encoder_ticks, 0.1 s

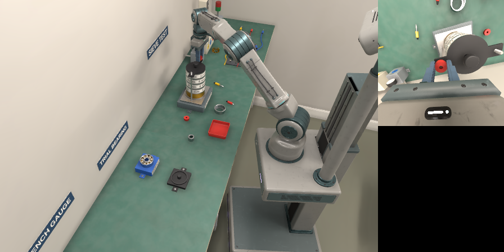R joints 25 43 -45 69 29 79 138, 454 -458 1035, 0 0 -100, 43 91 0, 26. Torso joints 482. Base. Camera 430 909 1927, 4 -70 -71, -100 -5 -1
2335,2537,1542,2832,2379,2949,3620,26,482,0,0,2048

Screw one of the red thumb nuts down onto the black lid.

2304,2553,1481,2841,2420,2954,3886,0,482,0,0,2048
